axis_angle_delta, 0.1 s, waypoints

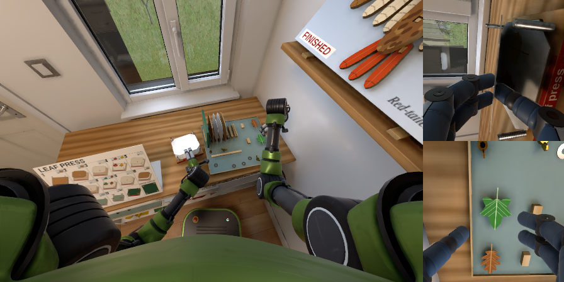R 581 -331 921, 2 7 -100, -35 93 6, 54, tips 0 -36 145, 12 35 147, -12 35 146. L 469 136 873, 89 38 -24, -22 -10 -97, 0, tips 0 8 144, 12 -6 146, -12 -5 146. Base. Head 1 59. Camera 101 0 1598, 52 1 -85, 1 -100 0

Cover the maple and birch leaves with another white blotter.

right position: 0.0 0.0 -0.1; rotation: -0.58 -0.46 0.67 0.2; gripper: 5.4; thumb: 0.0 0.0 0.0; index: 0.0 0.0 0.0; middle: 0.0 0.0 0.0
left position: 0.0 0.0 0.0; rotation: -0.90 -0.16 -0.40 0.3; thumb: 0.0 -0.8 -0.3; index: 0.0 0.6 -0.3; middle: 0.0 0.7 -0.3
base: 0.0 0.0 0.0
head: 0.6 -0.1
